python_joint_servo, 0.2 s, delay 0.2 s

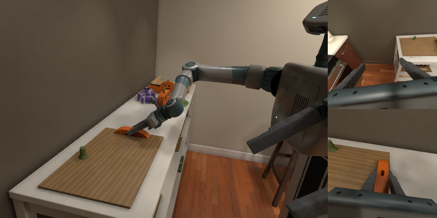R joints 88 39 -111 110 -156 77 106, 746 -244 888, 78 -21 -59, -26 -97 0, 40. L joints 11 74 38 138 83 -94 -145, 471 458 1183, 78 -9 -62, -10 -99 2, 128. Torso joints 674. Base. Camera 649 695 1356, -6 -94 -34, -100 4 6
right.servo_j([1.532, 0.676, -1.936, 1.928, -2.722, 1.348, 1.849])
right.gripper.move(0.040)
left.servo_j([0.197, 1.295, 0.668, 2.409, 1.456, -1.633, -2.534])
left.gripper.move(0.128)
torso.move(0.674)
base.move(0.000, 0.000, 0.000)

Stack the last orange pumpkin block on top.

right.servo_j([1.602, 0.700, -1.918, 1.971, -2.648, 1.376, 1.814])
right.gripper.move(0.029)
left.servo_j([0.192, 1.283, 0.672, 2.414, 1.450, -1.638, -2.537])
torso.move(0.678)
